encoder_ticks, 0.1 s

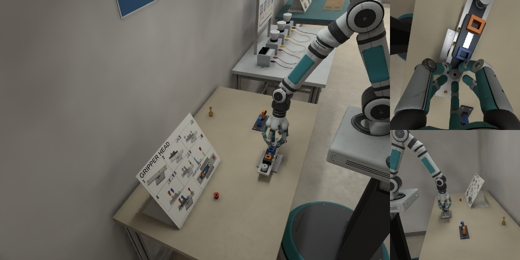R joints -12 17 136 24 28 16, 407 121 99, -2 19 -98, 90 -43 -10, 34, tips 0 -25 146, 24 -8 146, 15 20 146, -15 20 147, -24 -8 146. Torso joints 758. Base. Camera 113 1067 1004, 49 -59 -64, -82 -57 -9
1916,2245,3596,2325,2361,2229,34,0,-25,146,24,-8,146,15,20,146,-15,20,147,-24,-8,146,758,0,0,2048

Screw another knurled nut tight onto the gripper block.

1917,2246,3595,2320,2365,1929,35,0,-25,146,24,-7,146,15,21,146,-15,20,147,-24,-8,146,758,0,0,2048
